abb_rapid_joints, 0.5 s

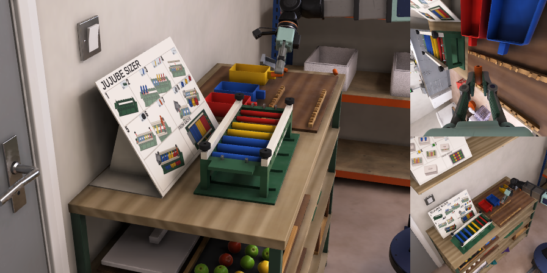R joints 71 86 76 76 44 -84 -8, 399 -538 970, 67 17 -72, -66 -31 -68, 15. Torso joints 690. Base. Camera 1990 220 1526, -77 -50 -41, -54 84 -1
MoveAbsJ [71.2,85.8,75.9,75.9,43.8,-84.1,-7.7], vmax, fine, tool0;
g_MoveTo 14.9;
Set_torso [689.7];
Set_base [0.0,0.0,0.0];

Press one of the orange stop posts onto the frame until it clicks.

MoveAbsJ [66.2,83.9,88.0,88.0,59.0,-80.4,31.7], vmax, fine, tool0;
g_MoveTo 0.3;
Set_base [0.2,0.1,0.0];
